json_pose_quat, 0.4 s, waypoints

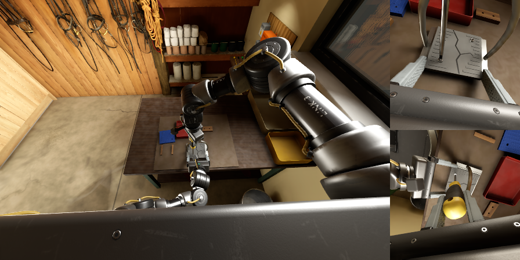R 473 -8 208, 0 0 -100, 86 52 0, 32. L 458 -34 34, 82 1 -57, 1 -100 0, 101. Base. Head -2 55. Camera 122 -3 818, 57 -2 -82, -4 -100 0
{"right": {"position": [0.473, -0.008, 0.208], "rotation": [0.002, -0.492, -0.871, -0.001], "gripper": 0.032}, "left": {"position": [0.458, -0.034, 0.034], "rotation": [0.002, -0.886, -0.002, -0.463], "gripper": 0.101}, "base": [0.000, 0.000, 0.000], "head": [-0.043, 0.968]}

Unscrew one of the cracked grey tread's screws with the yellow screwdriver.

{"right": {"position": [0.472, -0.007, 0.207], "rotation": [0.002, -0.834, -0.552, -0.001], "gripper": 0.000}, "left": {"gripper": 0.091}}
